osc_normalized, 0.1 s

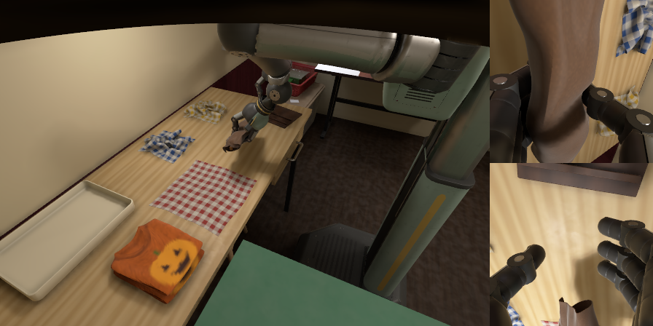R 529 -165 922, 14 -1 -99, -99 3 -15, 48, tips 0 -34 145, 23 32 146, 0 32 147, -23 32 146. L 534 110 905, 58 -1 -81, 81 -1 58, 6, tips 0 13 144, 23 -10 146, 0 -11 146, -23 -10 146. Base. Camera 173 842 1446, 32 -70 -64, -91 -42 1

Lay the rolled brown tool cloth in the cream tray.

[0.000, 0.000, 0.000, 0.000, 0.000, 0.000, 0.22, 0.000, 0.000, 0.000, 0.000, 0.000, 0.000, 0.000, 0.000, 0.000, 0.000, 0.000, 0.000, 0.017, 0.069, -0.001, 0.000, 0.000, 0.000, 1.00, 0.000, 0.000, 0.000, 0.000, 0.000, 0.000, 0.000, 0.000, 0.000, 0.000, 0.000, 0.000, 0.000, 0.000, 0.000]
